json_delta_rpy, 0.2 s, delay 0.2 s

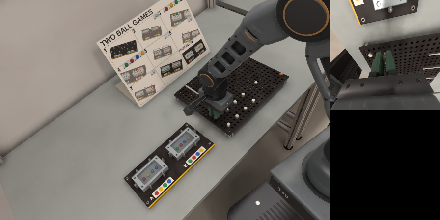R 154 -360 48, 0 -1 -100, 16 -99 1, 10. Base. Camera 459 50 751, -19 -59 -78, -83 52 -19

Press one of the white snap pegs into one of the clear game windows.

{"arm": {"position": {"x": 46.3, "y": 1.3, "z": 1.5}, "grip": 0.00}}
